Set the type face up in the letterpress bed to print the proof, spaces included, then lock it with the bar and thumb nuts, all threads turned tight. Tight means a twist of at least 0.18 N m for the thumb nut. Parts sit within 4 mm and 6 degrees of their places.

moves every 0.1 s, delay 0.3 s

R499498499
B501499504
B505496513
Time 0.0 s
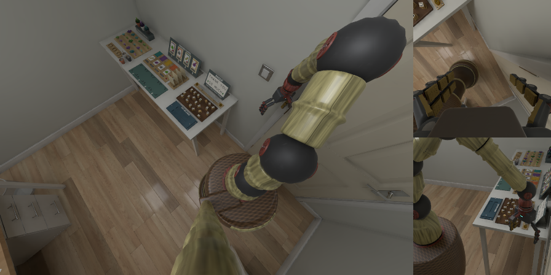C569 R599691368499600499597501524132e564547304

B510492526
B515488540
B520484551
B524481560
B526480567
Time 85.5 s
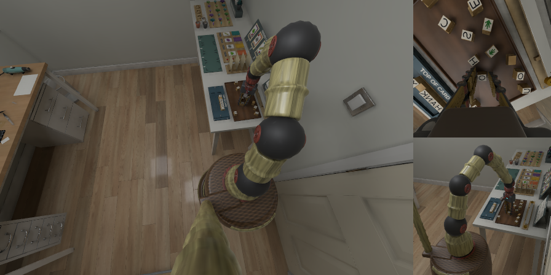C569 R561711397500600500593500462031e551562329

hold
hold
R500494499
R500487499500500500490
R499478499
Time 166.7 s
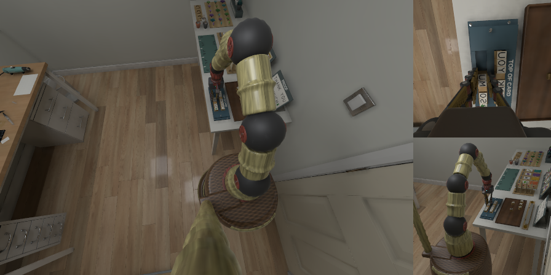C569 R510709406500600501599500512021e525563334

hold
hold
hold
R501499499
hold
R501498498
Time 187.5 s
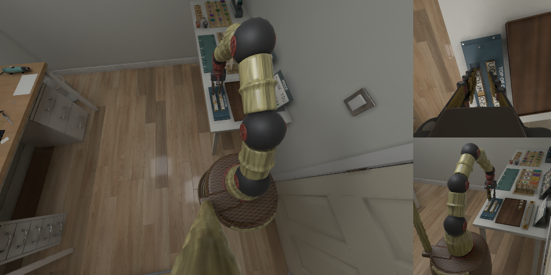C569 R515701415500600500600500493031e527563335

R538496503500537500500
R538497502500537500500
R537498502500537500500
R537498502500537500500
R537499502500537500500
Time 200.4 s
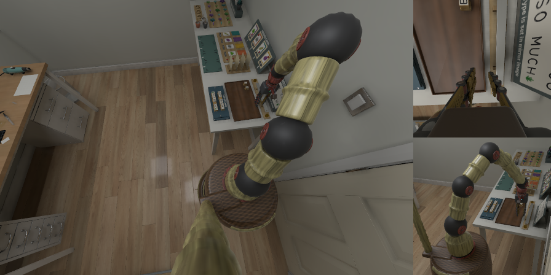C569 R590702389499600501599501512033e565555322

R511508495
R506507496
R501503498
hold
hold
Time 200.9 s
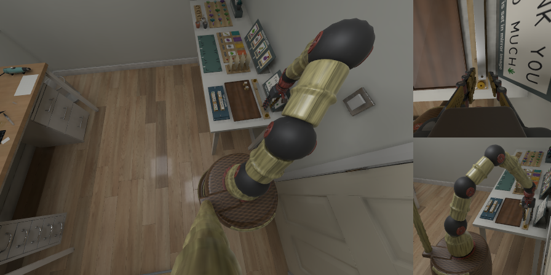C569 R603705385500600500599500512033e572557322

hold
hold
R500498499
hold
R498497499
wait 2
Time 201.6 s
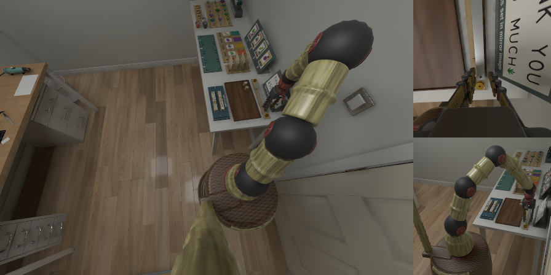C569 R603706385500600500599500512033e572557322

hold
R498504500
R496508501
R496510501
R498509500
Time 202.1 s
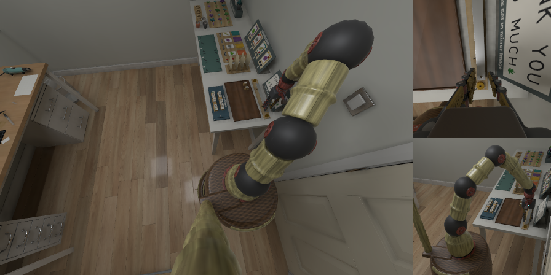C569 R603706385500600500599500512033e572557322

hold
hold
hold
R499498499
hold
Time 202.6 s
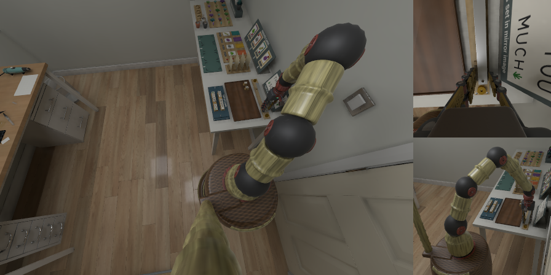C569 R602711385500600500599500512033e572560324

hold
Re502501507
R499499499
R499499499
hold
hold
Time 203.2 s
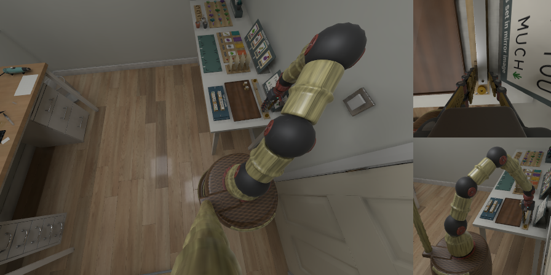C569 R602711385500600500599500512033e573560325

R499498499500500500479
hold
hold
hold
hold
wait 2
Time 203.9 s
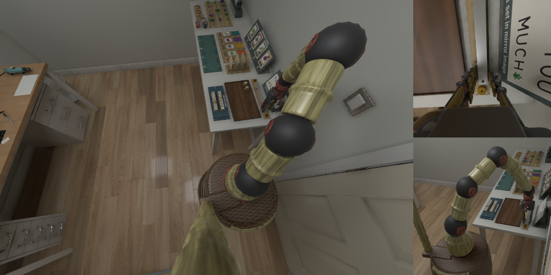C569 R602711385500600500599500512033e573560325

hold
R500494498
R500486498
R493480499
R481478498500500502500
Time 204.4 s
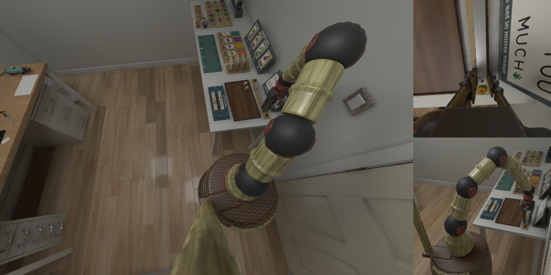C569 R602711385500600500599500512024e573560325

R468482496500500503500
R457489495500500504500
R450494494499500505500
R448495494499500505500
R448495494500500506500
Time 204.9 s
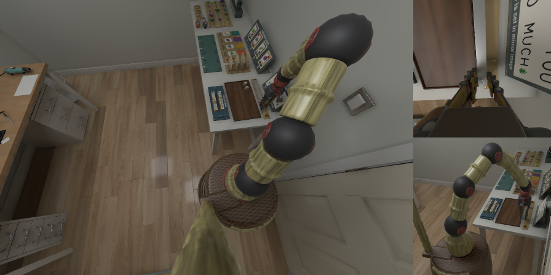C569 R592702384498600500599502512024e567554321

R448496494500500506500
R448497494500500506500
R447499494500500506500
R447500494500500506500
R448500495500500506500
